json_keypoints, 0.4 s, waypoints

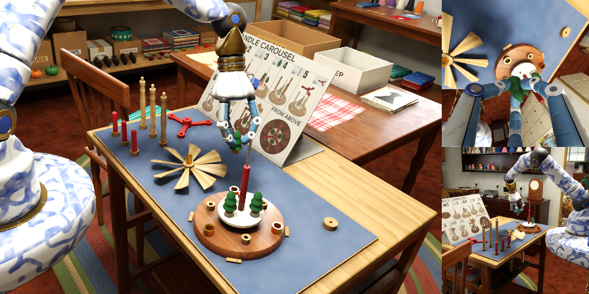R 532 -41 172, -5 -36 -93, -11 -92 37, 18, tips 0 -17 145, 15 9 145, -14 8 145. Base. Camera 82 -640 606, 48 70 -52, 85 -52 9
{"arm": {"points": [538.0, 2.9, 283.2, 533.6, -23.2, 164.7, 529.5, -58.2, 178.6], "thumb": [0.0, -17.0, 145.4], "index": [15.4, 8.6, 145.5], "middle": [-14.0, 8.1, 145.5]}, "base": [0.0, 0.0, 0.000]}

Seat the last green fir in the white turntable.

{"arm": {"points": [525.3, -63.1, 234.2, 513.5, -93.6, 118.2, 507.0, -114.0, 126.5], "thumb": [0.0, -5.2, 139.6], "index": [-0.5, -0.3, 136.5], "middle": [1.7, -0.8, 135.8]}}
